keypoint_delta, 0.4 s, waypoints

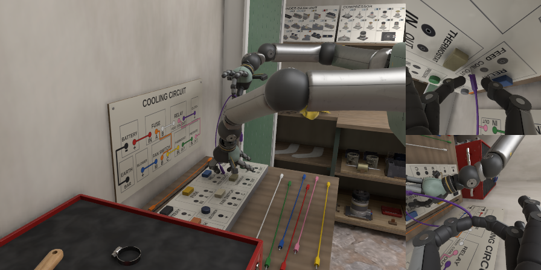R 110 201 1151, -37 42 -83, -17 -91 -38, 0, tips 0 -11 130, 23 78 145, 0 3 133, -23 78 145. L 81 478 1116, -3 83 56, -98 9 -19, 24, tips 0 22 145, 23 -101 131, 0 -20 147, -23 -103 129. Base. Camera 544, 0 29 96, 100 -1 0

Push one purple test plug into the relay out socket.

R500500500501504502499496498t500508495i500500500m500484489r500500500 L507490477497501499497501501t500500500i500498498m500500500r500501501 B500500500
